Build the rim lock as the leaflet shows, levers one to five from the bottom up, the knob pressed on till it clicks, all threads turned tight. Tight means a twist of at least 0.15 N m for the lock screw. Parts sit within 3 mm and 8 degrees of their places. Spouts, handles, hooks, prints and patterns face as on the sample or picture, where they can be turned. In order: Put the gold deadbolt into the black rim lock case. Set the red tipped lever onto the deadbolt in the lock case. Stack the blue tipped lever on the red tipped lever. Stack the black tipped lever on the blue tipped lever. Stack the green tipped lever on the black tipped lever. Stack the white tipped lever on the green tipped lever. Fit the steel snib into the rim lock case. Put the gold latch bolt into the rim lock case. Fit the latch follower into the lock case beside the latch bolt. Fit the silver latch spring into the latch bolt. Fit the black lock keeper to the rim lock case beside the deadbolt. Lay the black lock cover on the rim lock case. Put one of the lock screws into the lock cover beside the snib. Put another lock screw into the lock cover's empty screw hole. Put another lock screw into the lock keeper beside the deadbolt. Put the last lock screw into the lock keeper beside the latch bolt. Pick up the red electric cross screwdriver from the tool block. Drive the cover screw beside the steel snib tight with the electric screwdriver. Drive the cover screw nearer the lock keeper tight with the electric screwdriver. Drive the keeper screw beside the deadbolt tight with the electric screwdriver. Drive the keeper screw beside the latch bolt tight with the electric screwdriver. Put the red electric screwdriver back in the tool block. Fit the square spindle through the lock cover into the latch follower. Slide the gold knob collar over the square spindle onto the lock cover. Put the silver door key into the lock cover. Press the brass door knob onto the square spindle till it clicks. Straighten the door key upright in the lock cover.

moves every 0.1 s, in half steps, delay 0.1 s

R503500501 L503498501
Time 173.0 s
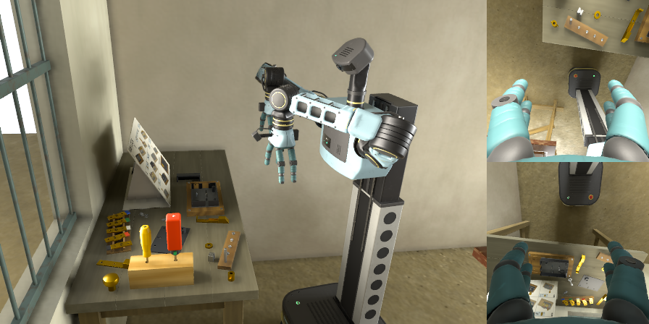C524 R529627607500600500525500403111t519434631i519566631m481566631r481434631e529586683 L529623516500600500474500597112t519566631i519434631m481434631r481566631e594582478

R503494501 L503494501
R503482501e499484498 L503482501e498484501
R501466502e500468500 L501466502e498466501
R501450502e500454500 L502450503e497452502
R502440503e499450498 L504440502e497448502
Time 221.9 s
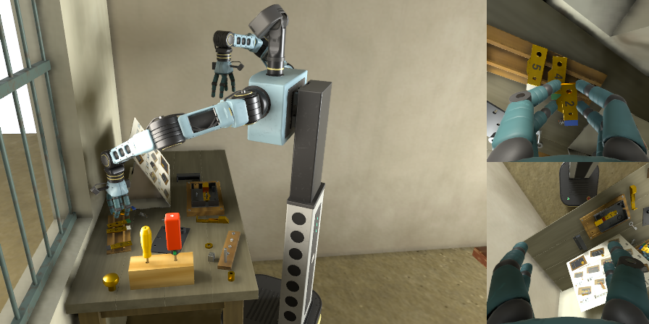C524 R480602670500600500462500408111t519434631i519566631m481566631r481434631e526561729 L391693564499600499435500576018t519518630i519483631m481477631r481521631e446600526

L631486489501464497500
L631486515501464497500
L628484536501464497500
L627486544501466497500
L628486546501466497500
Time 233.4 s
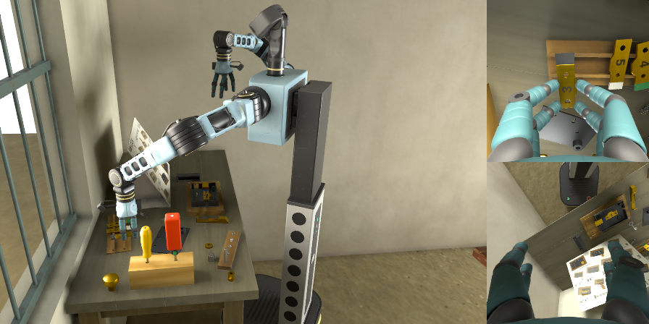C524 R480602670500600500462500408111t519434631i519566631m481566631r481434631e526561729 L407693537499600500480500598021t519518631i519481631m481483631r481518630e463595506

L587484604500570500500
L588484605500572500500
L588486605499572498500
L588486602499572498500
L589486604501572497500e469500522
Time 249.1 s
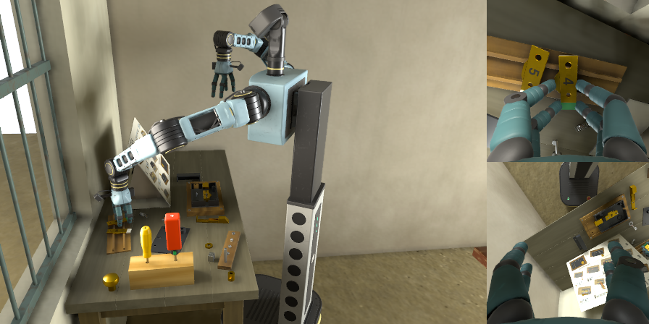C524 R480602670500600500462500408111t519434631i519566631m481566631r481434631e526561729 L391698563499600500453500588025t519518631i519476631m481484631r481518631e446601526

L585452524499464498500e524464456
L608458530499454498500
L617462536499450498500
L619468547502448499500
L615474556502448499500
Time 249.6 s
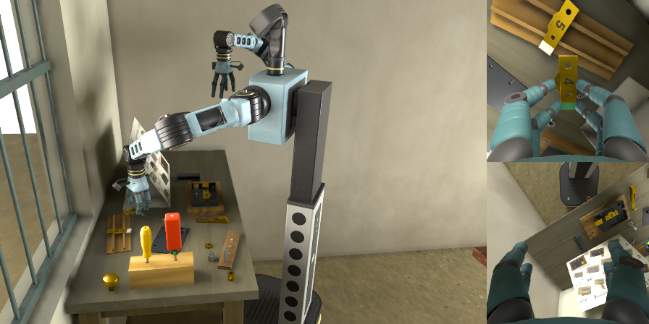C524 R480602670500600500462500408111t519434631i519566631m481566631r481434631e526561729 L410688569499600499429500570025t519518631i519476631m481484631r481518631e453595516

L607482569501448497500
L602490579501448497500
L597496587501448497500
L597498590502448499500
L595498591500450500500e458518561
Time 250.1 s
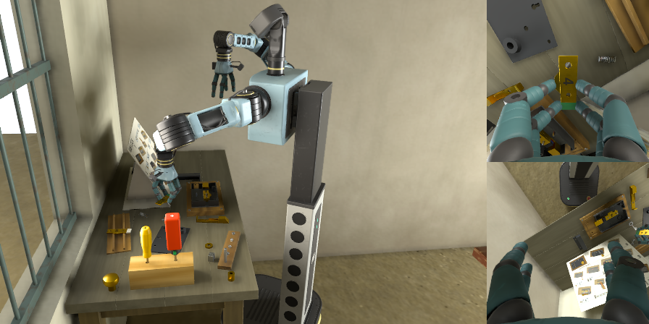C524 R480602670500600500462500408111t519434631i519566631m481566631r481434631e526561729 L433685586499600500407499536025t519518631i519476631m481484631r481518631e450598520

L596498588500450500500e458520571
L594496589502450499500e459522579
L593496588502450499500
L591498584502450499500
L581500576502454499500
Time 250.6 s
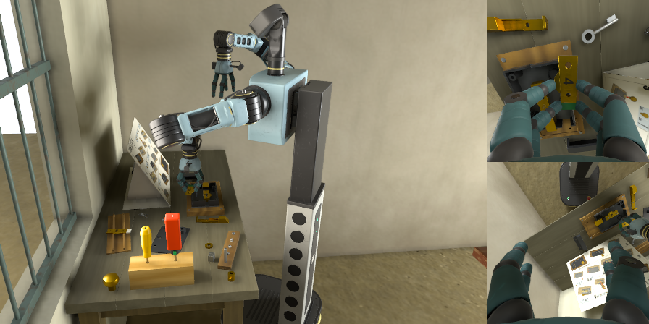C524 R480602670500600500462500408111t519434631i519566631m481566631r481434631e526561729 L453685606499600499400499499025t519518631i519476631m481484631r481518631e441603538

L562510558502466499500
L541522538502478499500
L523526516t500488496i500523491m500520490
L509522503
L502512499
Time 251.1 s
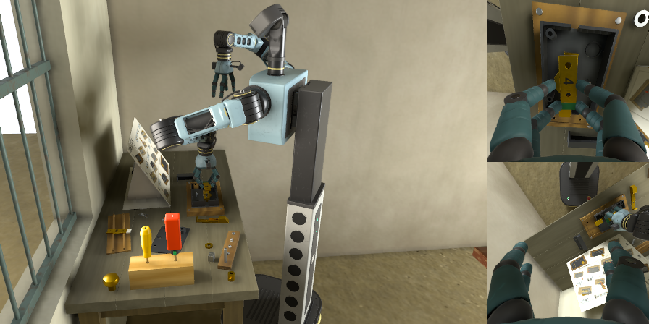C524 R480602670500600500462500408111t519434631i519566631m481566631r481434631e526561729 L464688616500600500402500478025t519518631i519477631m481484631r481519631e440610548

hold
hold
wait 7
L502500499
L501500497
hold
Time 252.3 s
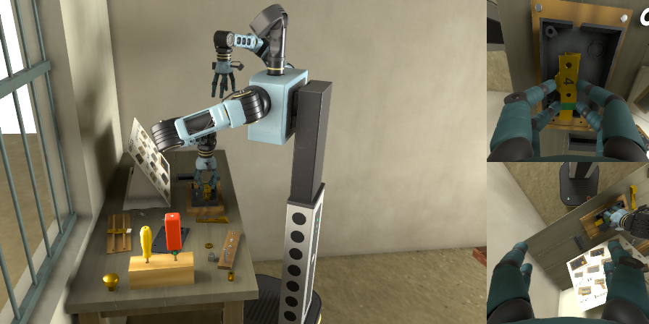C524 R480602670500600500462500408111t519434631i519566631m481566631r481434631e526561729 L464690616500600500402500478025t519518631i519477631m481484630r481519631e440610548

hold
L502500499
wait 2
L502500499500504500500
L502502499499508498500
L502504499499514498500
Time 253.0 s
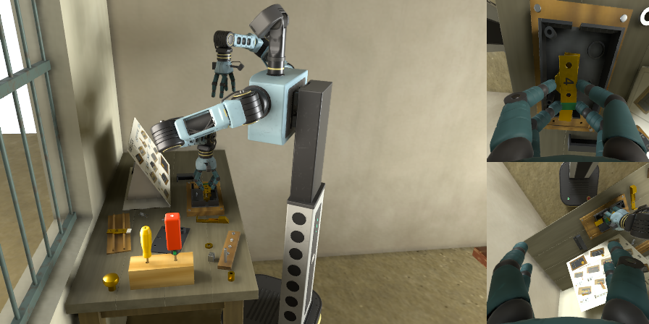C524 R480602670500600500462500408111t519434631i519566631m481566631r481434631e526561729 L464690616500600500402500480025t519518631i519477631m481484630r481519631e440610548

L501508497499516498500
L501514497500512500500
L502518499500506500500
L503520498
L502518499e500502507
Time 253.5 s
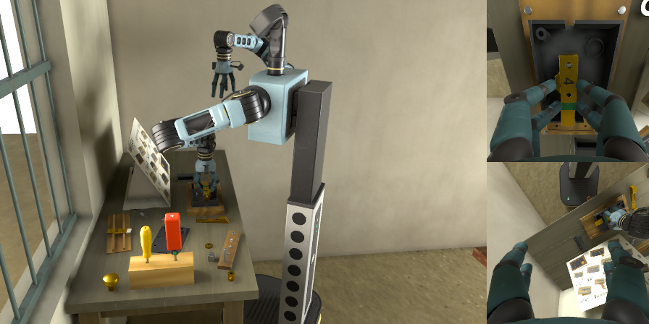C524 R480602670500600500462500408111t519434631i519566631m481566631r481434631e526561729 L464693616501600499401501488025t519518631i519477631m481484630r481519631e440612549

L502510499
hold
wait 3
L502500499t500494498i500512496m500510496r500489496
Lt500499500i500499500m500500501r500500499
Lt500502500i500498500m500498500r500502500
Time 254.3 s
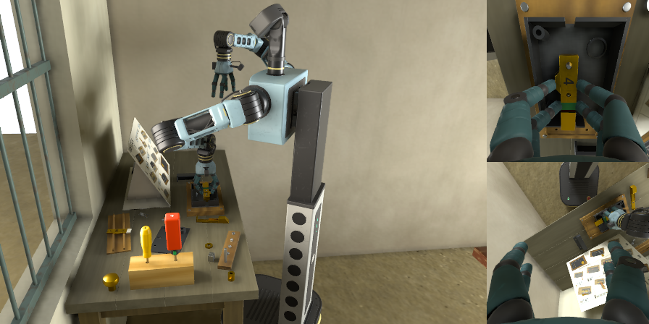C524 R480602670500600500462500408111t519434631i519566631m481566631r481434631e526561729 L464695616501600499401501488027t519519631i519476631m481483631r481520631e440611549

Lt500504500i500496500m500496500r500504500
Lt500504500
Lm500496500
Li500502500m500496500
Li500503500m500496500r500501500
L502494499m500495501
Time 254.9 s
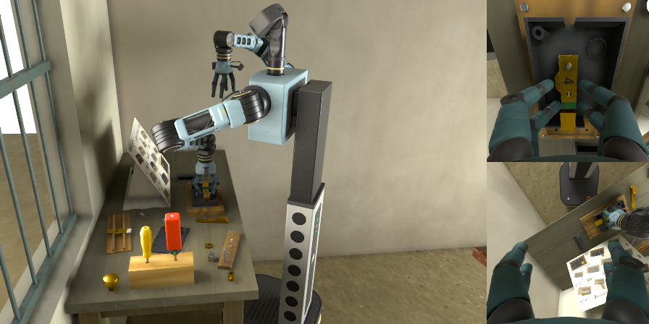C524 R480602670500600500462500408111t519434631i519566631m481566631r481434631e526561729 L464695616501600499401501488034t519523631i519473631m481481630r481523631e440611549

L503486501m500495501
L502470499m500495501
L501450497500502500500
L482448480500512500500t500501500m500496500
L456464455500530500500m500498500r500501500
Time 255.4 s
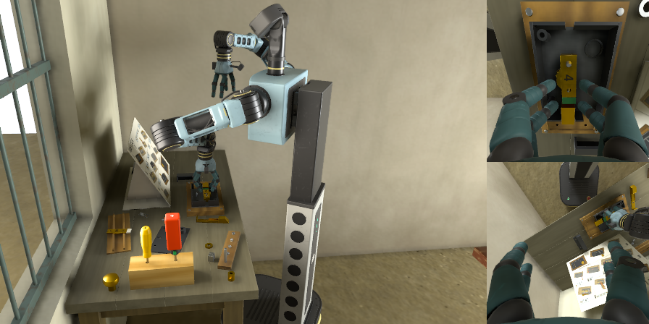C524 R480602670500600500462500408111t519434631i519566631m481566631r481434631e526561729 L464689616501600500401501488032t519523631i519475631m481476631r481524631e439608547

L431484430500546500500t500501500
L417498416500554500500
L412504412500558500500
L412506412500558500500e531468427
L412506412498558501500e531470437
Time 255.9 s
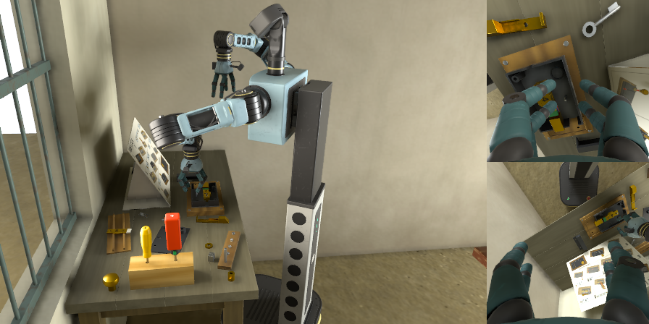C524 R480602670500600500462500408111t519434631i519566631m481566631r481434631e526561729 L447686600501600500403501525033t519525631i519475631m481475631r481525631e445600528

L412506412499560503500e532474443
L412506412499560503500
L412506412499560503500
L412506412500560500500
L412506412500560500500
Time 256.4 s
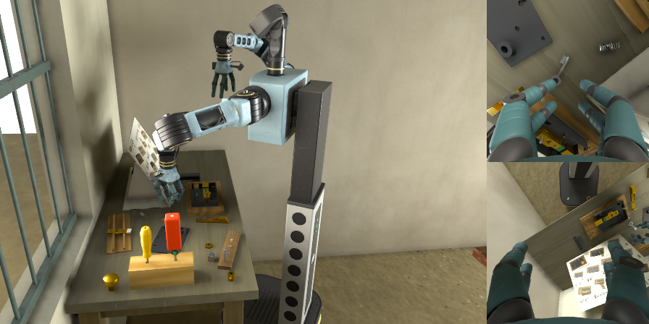C524 R480602670500600500462500408111t519434631i519566631m481566631r481434631e526561729 L427688580501600500424501565033t519525631i519475631m481475631r481525631e452596517

L412506412498560501500
L412506412499558503500
L413506414499558503500
L415504414501558502500
L424506423499554503500
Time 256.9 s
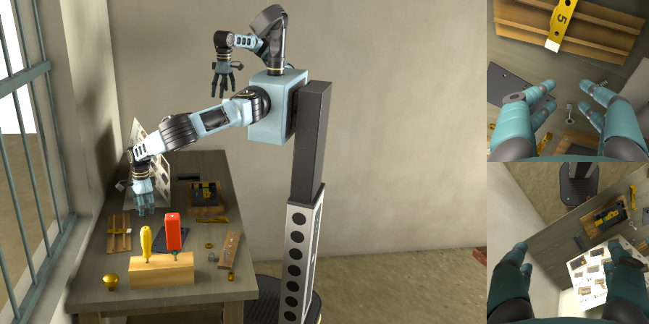C524 R480602670500600500462500408111t519434631i519566631m481566631r481434631e526561729 L407690560501600500460500592033t519525631i519475631m481475631r481525631e454596515

L434508436499546503500
L453514454498532501500e484502520
L475516476498518501500
L491516489498508501500
hold
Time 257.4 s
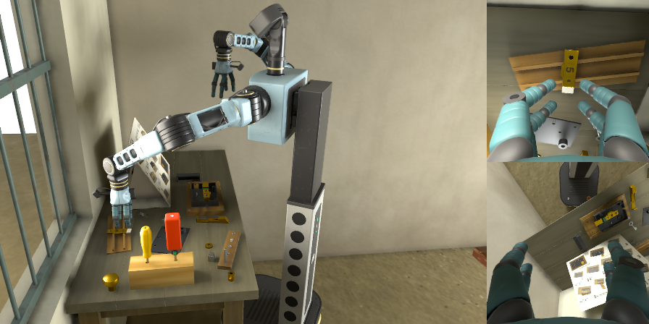C524 R480602670500600500462500408111t519434631i519566631m481566631r481434631e526561729 L395693548501600500486500599033t519525631i519475631m481475631r481525631e452597518

hold
hold
hold
hold
hold
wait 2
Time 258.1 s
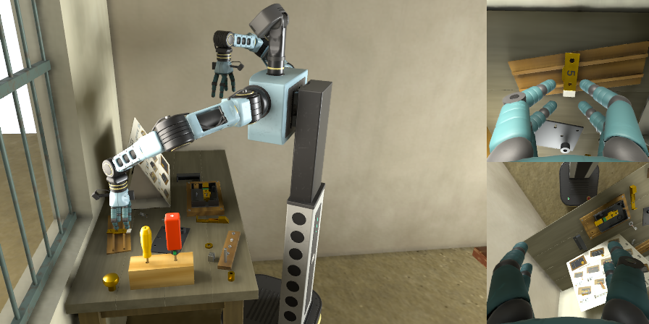C524 R480602670500600500462500408111t519434631i519566631m481566631r481434631e526561729 L395693548500600500487500599033t519525631i519475631m481475631r481525631e451597518

hold
L504496502
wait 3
L502506503t500501500i500499500r500501500
L502516503501502502500
L501532504
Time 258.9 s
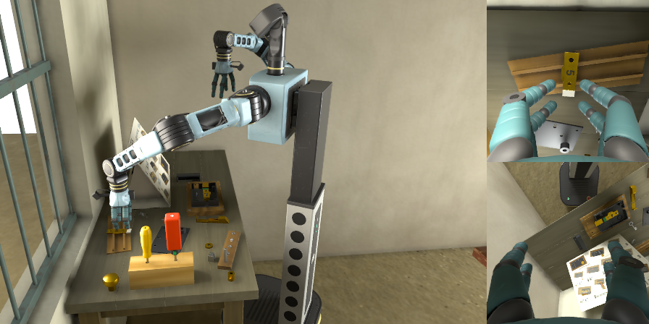C524 R480602670500600500462500408111t519434631i519566631m481566631r481434631e526561729 L395695549500600500487500599035t519525631i519475631m481475631r481525631e451597518

L501540504
L501538502
L501528502t500495500i500505500m500504500r500496500
L503516501
Lt500495500i500505500m500504500r500496500
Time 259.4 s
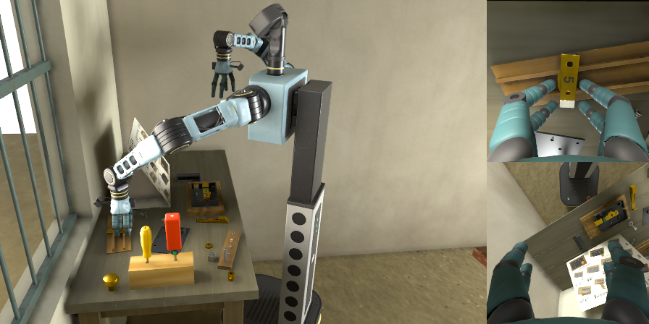C524 R480602670500600500462500408111t519434631i519566631m481566631r481434631e526561729 L394702549500600500487500599028t519522631i519477631m481477631r481523631e449601521

Lt500495500i500505500m500504500r500496500
Lt499500500i500501500m500504500r500496500
Li500499500m500504501r500496501
Lm500504500r500496500
Lt500496499i500506499m500504499r500496499
Lt500490497i500514495m500512495r500489495
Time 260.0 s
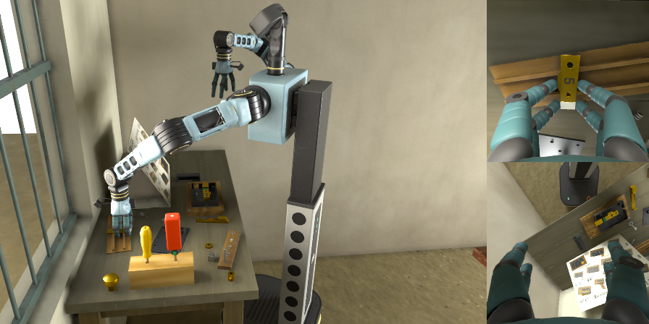C524 R480602670500600500462500408111t519434631i519566631m481566631r481434631e526561729 L394702549500600500487500599026t518520631i519478631m481481632r481519631e449601521

Lt501486495i500521492m500519492r500481492
L503496501t500486495i500522491m500520491r500480491
L503488501
L504478502
L510462508500494500500
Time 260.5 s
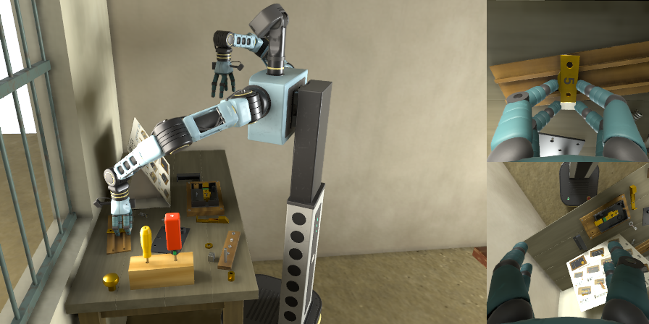C524 R480602670500600500462500408111t519434631i519566631m481566631r481434631e526561729 L395701549500600500488500599022t518518631i519480631m481483631r481517630e450600521

L522450519500486500500
L546456542500470500500
L569468565500456500500
L587480582500444500500
L594484589502440499500
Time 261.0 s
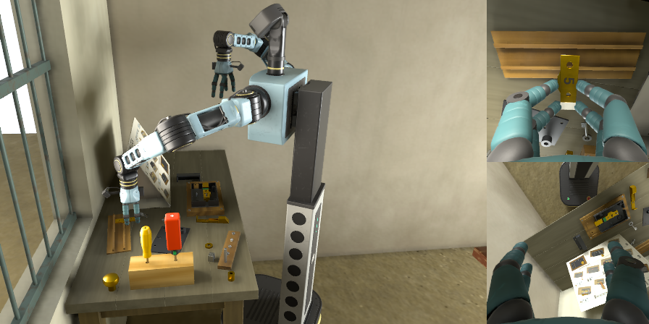C524 R480602670500600500462500408111t519434631i519566631m481566631r481434631e526561729 L405693559499600500464500593022t518518631i519480631m481483631r481517630e453596516

L595484591502438499500e497494502
L595484591502436499500e489498512
L595484591502436499500e481498522
L597484590502436499500e478506529
L597484590502438499500
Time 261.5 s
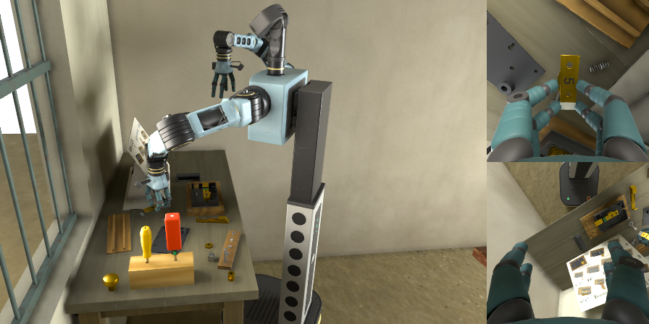C524 R480602670500600500462500408111t519434631i519566631m481566631r481434631e526561729 L426690579499600500424499565022t518518631i519480631m481483631r481517630e451596518

L597486590501436497500
L597486590501436497500
L597486590502436499500
L597484590502438499500e463522574
L594484589502438499500
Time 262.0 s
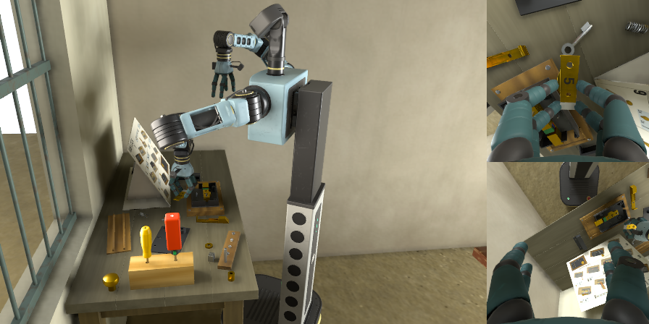C524 R480602670500600500462500408111t519434631i519566631m481566631r481434631e526561729 L447687600499600500403499522022t518518631i519480631m481483631r481517630e444600530

L591486584500440500500
L583488577502444499500
L565502560502456499500
L542516539502470499500
L522524519
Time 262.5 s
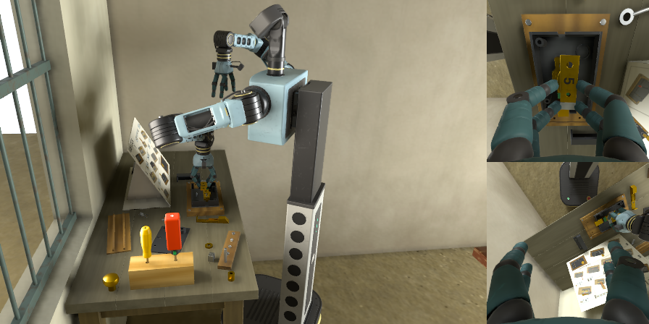C524 R480602670500600500462500408111t519434631i519566631m481566631r481434631e526561729 L463686615499600500401499484022t518518630i519480631m481483631r481517630e439607547

L510520505
L503512501
hold
hold
hold
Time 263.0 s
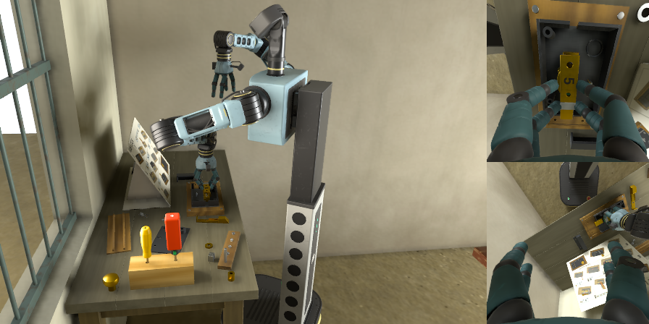C524 R480602670500600500462500408111t519434631i519566631m481566631r481434631e526561729 L464689616499600500402500482022t518518631i519480631m481483631r481517630e439609549

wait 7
L501500497
hold
hold
hold
L501502497498500497500
L499506496497502495500
L499514496
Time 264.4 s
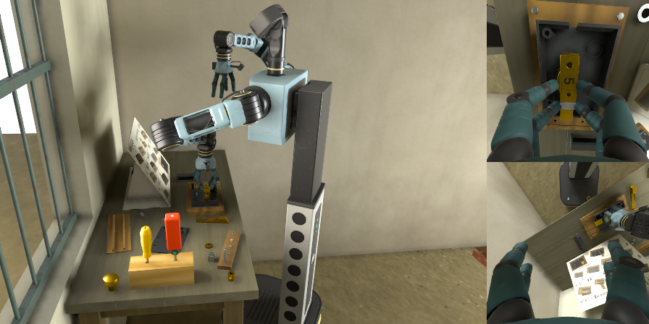C524 R480602670500600500462500408111t519434631i519566631m481566631r481434631e526561729 L464690616501600499402501482022t518518631i519480631m481483631r481517630e439609548

L499518496
L501520497
L502516499
hold
hold
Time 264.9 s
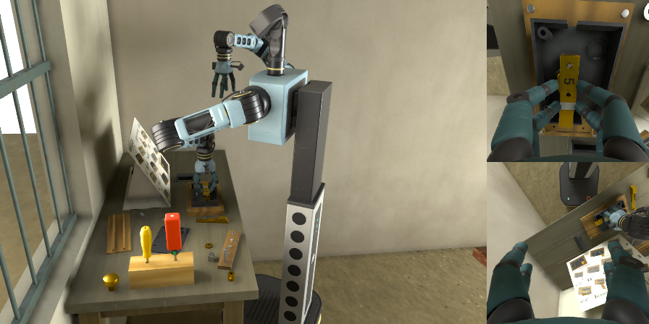C524 R480602670500600500462500408111t519434631i519566631m481566631r481434631e526561729 L463693616502600499401502483022t518518630i519480631m481483631r481517630e440611549

hold
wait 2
Lt500493498i500511497m500510497r500490497
Lt500499500i500499500m500501500r500501500
Lt500502500i500498500m500498500r500502500
Lt500503500i500497500m500497500r500503500
